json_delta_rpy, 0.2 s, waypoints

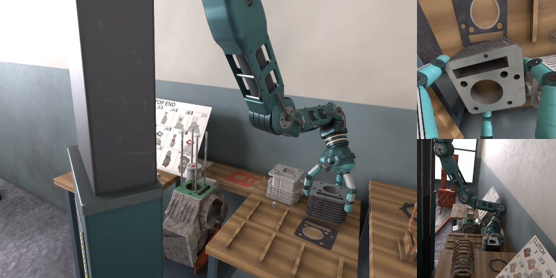R 510 -22 82, 0 -1 -100, 23 97 -1, 120, tips 0 -71 153, 55 31 153, -61 35 153. Base. Camera -191 -440 485, 49 81 -32, 86 -51 4

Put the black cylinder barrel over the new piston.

{"arm": {"position": {"x": 0.3, "y": -0.1, "z": 7.0}, "rotation": {"roll": 0.1, "pitch": -0.3, "yaw": 0.1}, "grip": 0.71, "thumb": {"thumb_x": 0.0, "thumb_y": 41.1, "thumb_z": -2.9}, "index": {"index_x": -48.0, "index_y": -27.4, "index_z": -13.2}, "middle": {"middle_x": 50.0, "middle_y": -28.4, "middle_z": -8.2}}}
